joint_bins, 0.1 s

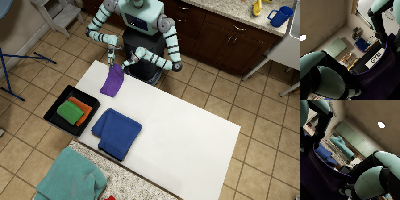R joints 47 40 -52 135 10 -86 91, 494 -32 888, 61 26 -75, 71 22 66, 0, tips 13 32 105, 18 43 105, 3 40 106. L joints 48 49 -53 138 9 -82 97, 496 64 888, 62 -26 -74, -71 22 -67, 0, tips 13 -31 105, 18 -42 105, 3 -39 106. Torso joints 157. Base. Camera 1029 557 2014, -34 -16 -93, -45 89 1

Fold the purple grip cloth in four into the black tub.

136 128 136 126 147 122 126 0 128 128 128 128 128 128 128 128 128 137 128 134 126 149 122 125 0 128 128 128 128 128 128 128 128 128 128 128 128 128
